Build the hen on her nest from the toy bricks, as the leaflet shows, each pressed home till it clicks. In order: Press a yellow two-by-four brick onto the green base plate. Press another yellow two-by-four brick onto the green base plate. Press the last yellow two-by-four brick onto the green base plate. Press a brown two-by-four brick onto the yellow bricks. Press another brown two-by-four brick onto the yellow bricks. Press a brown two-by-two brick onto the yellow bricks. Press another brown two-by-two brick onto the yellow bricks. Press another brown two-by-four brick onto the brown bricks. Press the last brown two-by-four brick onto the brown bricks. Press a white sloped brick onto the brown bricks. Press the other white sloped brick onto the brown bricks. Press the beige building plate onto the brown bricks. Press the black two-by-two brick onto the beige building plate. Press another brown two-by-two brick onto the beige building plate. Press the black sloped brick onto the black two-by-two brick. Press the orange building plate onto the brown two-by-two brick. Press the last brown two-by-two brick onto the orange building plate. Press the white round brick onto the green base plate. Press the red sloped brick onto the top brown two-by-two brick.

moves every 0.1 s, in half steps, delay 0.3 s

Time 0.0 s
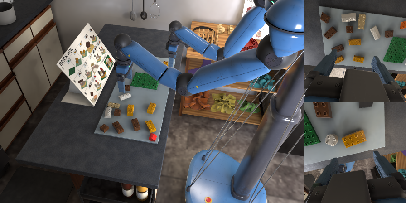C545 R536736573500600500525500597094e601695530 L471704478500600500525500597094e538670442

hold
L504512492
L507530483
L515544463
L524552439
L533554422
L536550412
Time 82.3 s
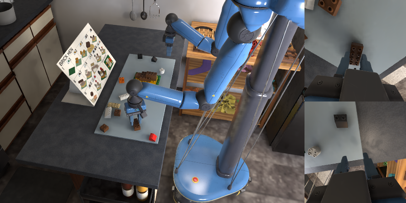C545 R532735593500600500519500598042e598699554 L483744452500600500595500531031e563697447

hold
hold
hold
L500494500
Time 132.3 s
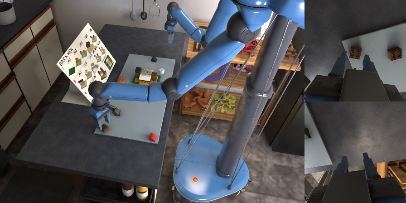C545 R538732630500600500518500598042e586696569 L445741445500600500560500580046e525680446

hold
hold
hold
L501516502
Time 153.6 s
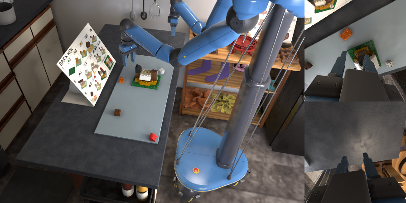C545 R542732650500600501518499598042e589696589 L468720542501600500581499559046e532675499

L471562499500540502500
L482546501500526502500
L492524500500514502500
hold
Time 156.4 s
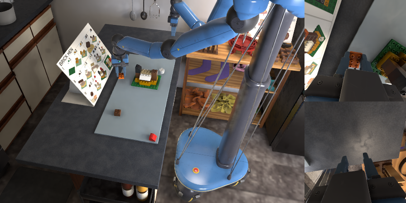C545 R542732650500600500518499598042e589696589 L458739542500600500599500512031e525667501

hold
hold
B500507500
B500520500
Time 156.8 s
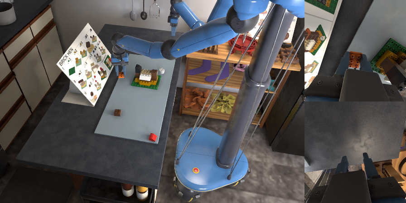C545 R542732650500600500518499598042e589696589 L458739542500600500599500512031e525667501

B500534499
B500545500
B500553500
B500555500
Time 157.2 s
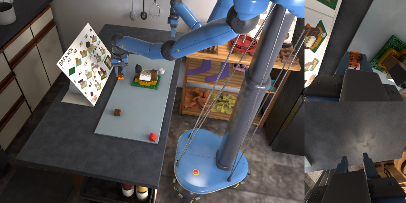C545 R540733641500600500518500598042e588696582 L456739533500600499599500512031e524667493

B500554500
B500548500
B500539499
B500527500
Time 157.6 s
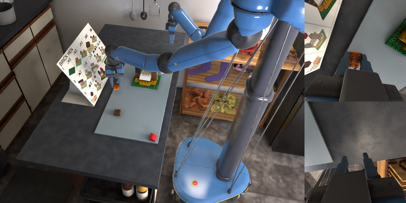C545 R535731615500600501518499598042e583696558 L451739507500600501599500512031e519667469

B500513500
hold
hold
hold
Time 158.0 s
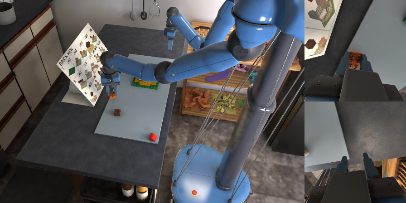C545 R534731605500600501518499598042e581696546 L449739497500600501599500512031e517667457

hold
hold
hold
hold
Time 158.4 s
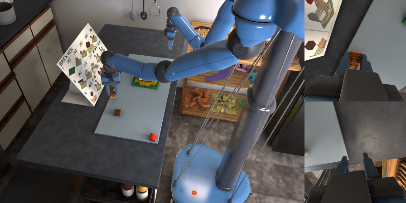C545 R534732607500600500518500598042e581696546 L450739499500600500599500512031e517667458

hold
hold
L520488515500488500500
L538478525500476500500
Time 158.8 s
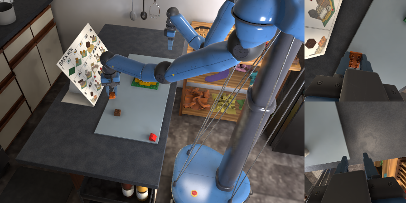C545 R534732606500600501518499598042e581696546 L449739498500600500599500512031e517667457

L550472533500470500500
L555470536500468500500
L557474537500466500500
L556480539500466498500
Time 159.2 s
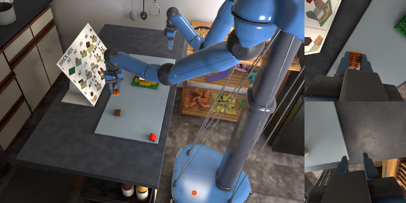C545 R534732607500600500518500598042e581696546 L456735503500600500596500526031e522672458

L556482539500466498500
L555484537500466498500
L555486537500466500500
L555484537500466500500
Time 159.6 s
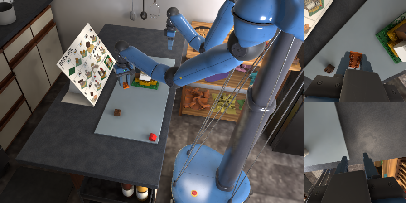C545 R534732607500600500518499598042e581696546 L470730513500600500585500553031e530676460

L557484537500466500500
L557484537502464500500
L556484539501464498500
L556484539500466498500
